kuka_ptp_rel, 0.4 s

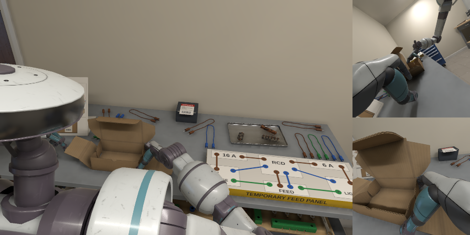R joints 53 38 -44 109 43 -48 63, 711 -21 883, 0 68 -73, 100 0 1, 119, tips 20 -13 150, 27 139 145, 9 137 152. L joints 71 59 -58 73 146 -74 -97, 695 345 907, 3 -56 -82, -5 82 -57, 25, tips 21 -26 153, 22 -90 154, 9 -54 93. Torso joints 481. Base. Camera -223 -279 1711, 85 9 -53, 12 -99 3

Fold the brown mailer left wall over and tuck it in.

R: PTP_REL {A1 0.03, A2 -0.04, A3 -0.02, A4 -0.07, A5 0.01, A6 0.00, A7 -0.03}
R: GRIP(115.7)
L: PTP_REL {A1 -0.64, A2 -0.38, A3 1.59, A4 2.71, A5 1.55, A6 1.60, A7 1.63}
L: GRIP(25.6)
